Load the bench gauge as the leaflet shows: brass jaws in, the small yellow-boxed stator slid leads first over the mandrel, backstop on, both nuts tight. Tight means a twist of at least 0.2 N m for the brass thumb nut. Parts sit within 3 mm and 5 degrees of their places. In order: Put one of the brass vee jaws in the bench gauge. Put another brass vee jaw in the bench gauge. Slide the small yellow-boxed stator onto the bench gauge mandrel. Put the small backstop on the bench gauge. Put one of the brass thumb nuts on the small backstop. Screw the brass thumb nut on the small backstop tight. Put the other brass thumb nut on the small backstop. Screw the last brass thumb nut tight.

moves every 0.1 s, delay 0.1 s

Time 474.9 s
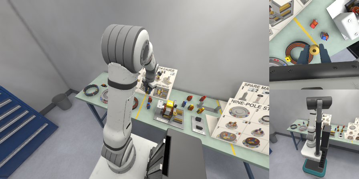C545 R533634376499600501557502418026e497522307 E431544

R567488486500505499500
R566488486500505499500
R566489486500505499500
R565491487500505500500
R560494487500505499500
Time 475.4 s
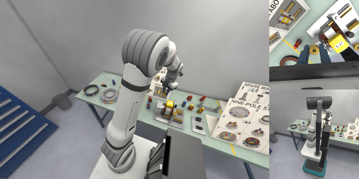C545 R569628367499600501549502413026e511526307 E431544

R552497487500504499500
R537502490500503499500
R524506495500502500500
R510506499
R503502500
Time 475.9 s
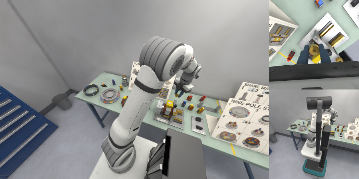C545 R585629362499600501544502410026e520529308 E431544

hold
hold
hold
R501505500
R501510499499500499500
R502517498
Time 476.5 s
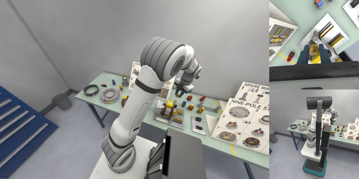C545 R586630362500600501544501410026e521530309 E431544

R502520497499500499500
R502519497
R501514499
R500510500
R500508500
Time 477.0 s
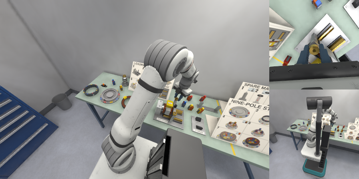C545 R586638361501600500544500410026e524532311 E431544

R500506500
R500505500500504500500
R500502499500523500500
R500503498500545500500
R500503497500558500500
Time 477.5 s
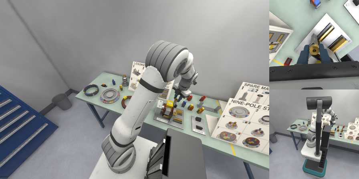C545 R587641361501600500535500406026e525533312 E431544

R499503497500561500500
R499503498501562500500
R498503498501562500500
R497503498501562500500
R497503499500561500500
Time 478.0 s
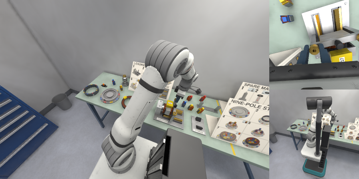C545 R587641360501600501438501421026e524532311 E431544

R497503499501561500500
R497503500501561500500
R497503501501562500500
R497503501500562501500
R497503502500562501500
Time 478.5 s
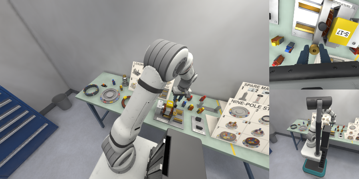C545 R585641359502600501401502514026e523531310 E431544

R497503503501561500500
R498503503501561500500
R498503503501561500500
R499503504501562501500
R500503504501562501500
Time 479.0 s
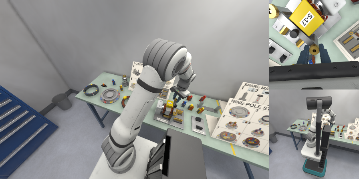C545 R584641360503600500463501593026e522531310 E431544

R500503504501562501500
R501503503501561500500
R502503503501561500500
R502503503501561500500
R503503502501562500500
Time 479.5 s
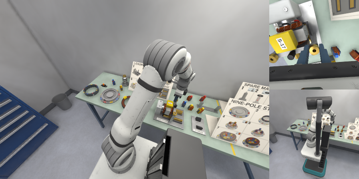C545 R584641362502600499562500579026e523532312 E431544

R503503502501562500500
R503503501501562499500
R503503500501561499500
R503503499501561499500
R503503499501558499500
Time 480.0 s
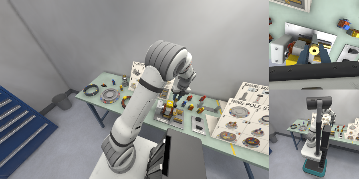C545 R586641362501600499599499486026e524533312 E431544

R502503499500539500500
R501502500500517500500
hold
hold
R500503500500500500511
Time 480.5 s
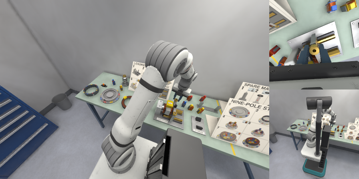C545 R586641362501600500577499436026e525533312 E431544

hold
hold
hold
R500499500500496500500
R499499499500477499500
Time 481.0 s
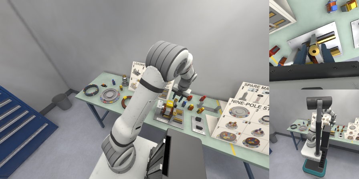C545 R586642362501600500577499436037e525533312 E431544

R498500498500455499500
R496500497500442499500
R497500498500439500500
R498500499500438500500
R499500500500438500500
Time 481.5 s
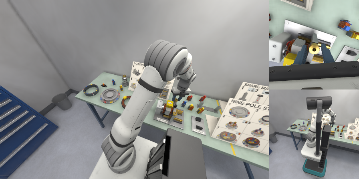C545 R585642361502600500599498513037e524532311 E431544

R500500500500439500500
R500500500499439500500
R500500500499439500500
R500500500499438500500
R500500500500439500500
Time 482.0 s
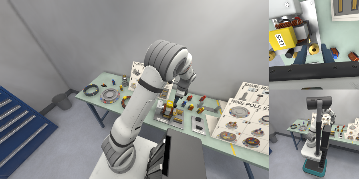C545 R585642361501600500537499593037e524532311 E431544

R500500500500439500500
R500500500500439500500
R500499500499438500500
R500500500499439499500
R500500500500439499500
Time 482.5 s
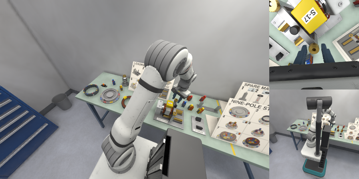C545 R585642361501600500437501578037e524532311 E431544

R499500500500439500500
R499500500499438500500
R500500500499439500500
R500500500499439500500
R500499500500439500500
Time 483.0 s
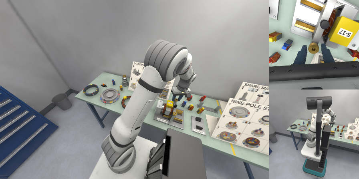C545 R585642361501600500401501484037e524532311 E431544

R500500500500438499500
R500500500500439499500
R500500500499439500500
R500500500499439500500
R500500500500438500500
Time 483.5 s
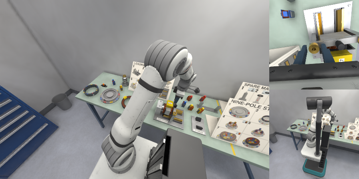C545 R585642361501600500465500406037e524532311 E431544

R500499500500439500500
R500499500500443500500
R500500500500462499500
hold
R499500500500497500500
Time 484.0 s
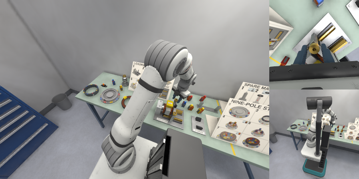C545 R585642361502600500549500413037e524532311 E431544

hold
hold
R500499500500500500463
hold
hold
R500500500
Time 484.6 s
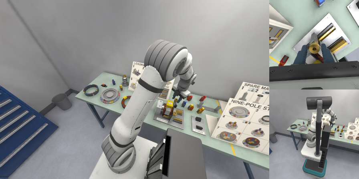C545 R585642361501600500549500413037e524532311 E431544

hold
hold
R500500501500513500500
R500500501500535500500
R500500501501553500500
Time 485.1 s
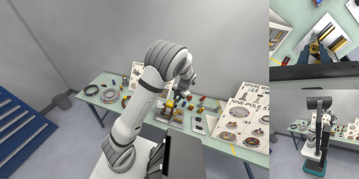C545 R585642361501600500539500408026e524532311 E431544

R500500501501561500500
R500500501501562500500
R500500500501561500500
R500500500501561500500
R500500500501562500500
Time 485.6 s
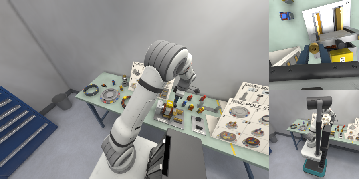C545 R585642361501600500441501419026e524532311 E431544

R500500500501562500500
R499500500501561500500
R499500500501561500500
R499500500501561500500
R499500500501562500500
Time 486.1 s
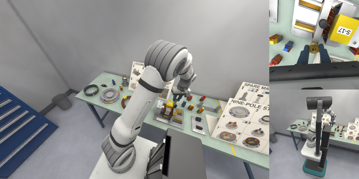C545 R585642361501600500401501511026e524532311 E431544

R499500500501562500500
R499500500501561500500
R499500500501561500500
R499500500501561500500
R498500500501561500500
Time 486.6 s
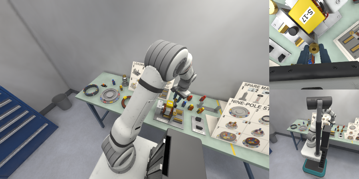C545 R585642361502600500461500592026e524532311 E431544

R498500500501561500500
R498500500501562500500
R498501501501562500500
R498501501501561500500
R498501501502561500500
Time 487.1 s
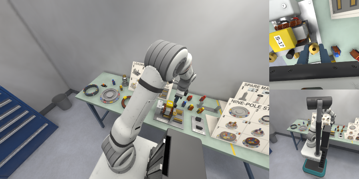C545 R585642361502600499561499579026e524532311 E431544

R499501501502561500500
R499501501502561500500
R499500501501561500500
R499500501501562500500
R499501501501562500500
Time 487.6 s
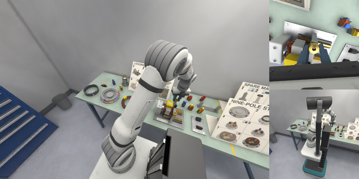C545 R585642360501600500599499486026e524532311 E431544

R499500501501549500500
R499500501501526500500
hold
hold
hold
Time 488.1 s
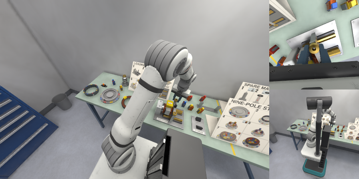C545 R585642361501600500577499436026e524532311 E431544

R499500501500500500511
hold
hold
R500500500
R501500500500487500500
R500500500500465500500
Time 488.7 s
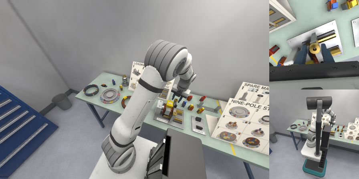C545 R585642361501600500577499436037e524532311 E431544

R500500500500446500500
R500500500500439500500
R500500500500439500500
R500500500500439500500
R500499500500439499500
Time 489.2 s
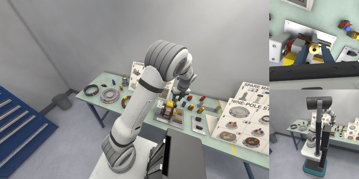C545 R585642361501600500599499513037e524532311 E431544

R500499500499439499500
R499500500499439500500
R499501500499438500500
R500500500500438500500
R500499500500439500500
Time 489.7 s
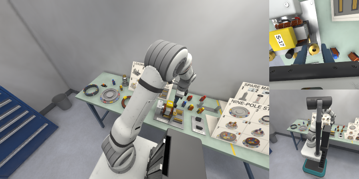C545 R585642361502600500537499593037e524532311 E431544

R500499500499439500500
R500500500499439500500
R500500500499439500500
R500500500500439500500
R500500500500438499500
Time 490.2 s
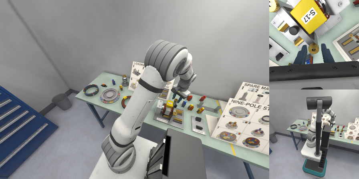C545 R585642361501600500438501578037e524532311 E431544

R500500500500438499500
R499500500499439500500
R500500500499439500500
R500500500499439500500
R500499500500439499500
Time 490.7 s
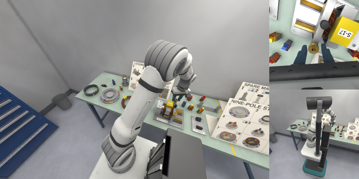C545 R585642361501600500401501484037e524532311 E431544

R499500500500439500500
R500500500500438500500
R500500500499438500500
R500499500500439499500
R500500500500439499500
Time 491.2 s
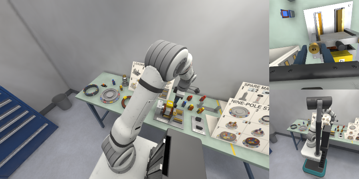C545 R585642361501600500466501406037e524532311 E431544

R500500500500439500500
R500500500499451500500
R500500500500474500500
hold
hold
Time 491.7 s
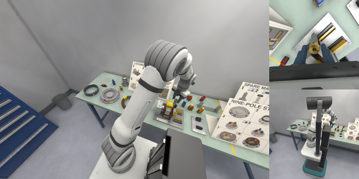C545 R585642361501600500549500413037e524532311 E431544

hold
R499499500500500500463
hold
hold
hold
R500500501
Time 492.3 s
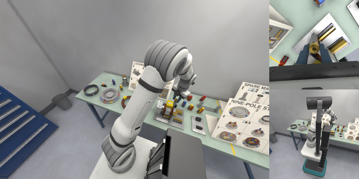C545 R585642360501600501549500413027e524532311 E431544

hold
R500500501500504500500
R500501501500524500500
R500501501500545500500
R500501501500558500500
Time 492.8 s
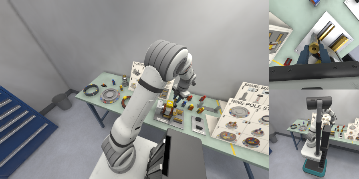C545 R585642361501600500531500405026e524532311 E431544

R500501501500561500500
R500501500501562500500
R500501500501562500500
R500501500501562500500
R500501500501561500500
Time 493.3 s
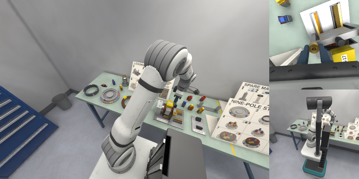C545 R585642361502600500433501426026e524532311 E431544

R500501500501561500500
R500501500501561500500
R499501499501562500500
R499501499501562500500
R499501499501562500500
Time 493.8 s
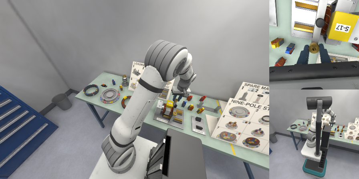C545 R585642361502600500402502522026e524532311 E431544

R499501499501561500500
R499501500501561500500
R498501500501561501500
R498501500501561501500
R498501500501561501500
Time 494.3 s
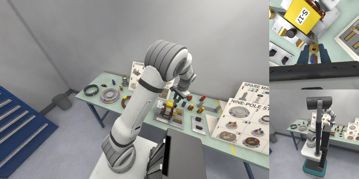C545 R585642361502600500471501596026e524532311 E431544

R498501500501562501500
R498501501501562500500
R498501501502562500500
R498501501502561500500
R498501501502561500500
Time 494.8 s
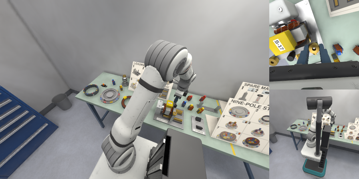C545 R585642361502600499569499572026e524532312 E431544

R498501501501561500500
R499501501501561500500
R499501501501561500500
R499501502501562500500
R499501501501558499500
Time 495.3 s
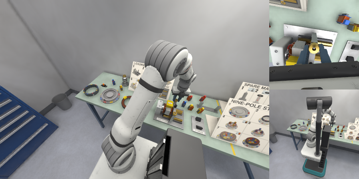C545 R585642360501600499597499476026e524532312 E431544

R499501501501538499500
R500501501501516499500
hold
hold
R500501501500500500511
hold
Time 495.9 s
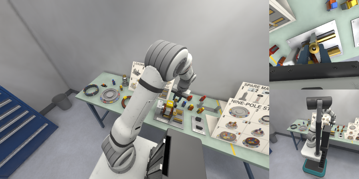C545 R585642360501600500577499436026e524532311 E431544

hold
hold
R500499500501495500500
R500499500500476500500
R500499500500455500500
